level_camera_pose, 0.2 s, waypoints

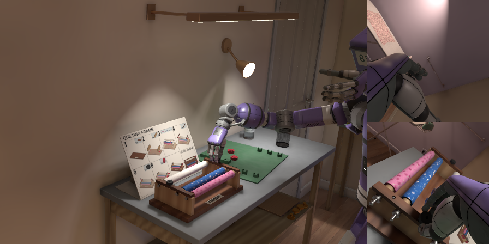R 182 684 1635, 0 100 0, -55 0 -84, 22, tips 15 29 124, 23 66 125, 6 65 125, -10 40 65. L 423 216 1137, -98 1 19, 18 -28 94, 96, tips 15 12 123, 21 -106 124, 4 -106 125, -13 -107 122. Base. Camera 805, 1 30 95, 100 -4 0
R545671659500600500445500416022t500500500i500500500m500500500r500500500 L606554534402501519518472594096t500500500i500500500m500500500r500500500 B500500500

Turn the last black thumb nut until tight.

R546671659500600500415500448005t501507498i500497500m500497499r500500498
